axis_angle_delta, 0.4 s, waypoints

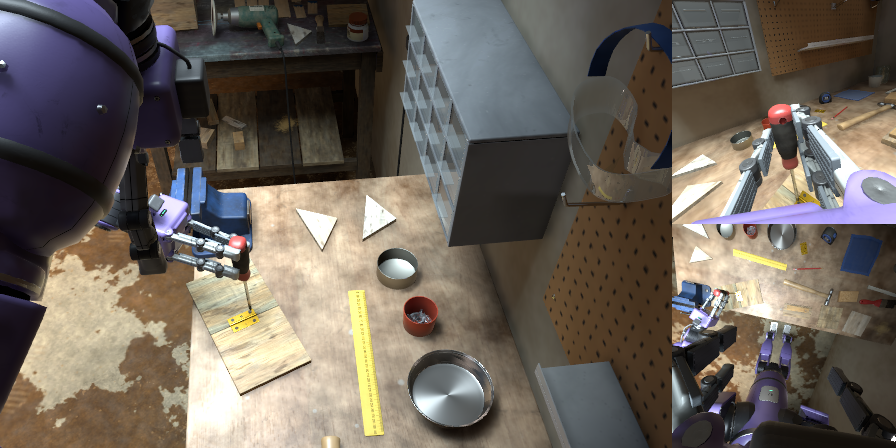R 414 6 624, 0 0 -100, 0 -100 0, 128. L 431 333 184, 90 -42 -14, -42 -91 4, 31. Camera 526 -418 1042, 8 68 -73, 99 -11 0

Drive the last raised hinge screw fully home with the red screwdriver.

right position: 0.0 -0.1 0.0; rotation: 0.52 0.54 -0.66 0.2
left position: -0.3 -0.6 0.0; rotation: -0.02 -0.01 1.00 21.6; gripper: 0.0
